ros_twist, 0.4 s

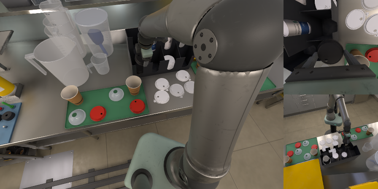R 482 344 193, 27 17 -95, -78 -53 -32, 87. Base. Head 20 60. Camera -6 173 672, 47 17 -87, 35 -94 0

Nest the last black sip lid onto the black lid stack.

twist: {linear: {x: 0.075, y: 0.085, z: -0.011}, angular: {x: 0.02, y: -0.02, z: -0.07}}
gripper: {position: 0.082}
cmd_vel: {linear: {x: 0.000, y: 0.000}, angular: {z: 0.000}}
head: {pan: 0.00, tilt: 0.00}
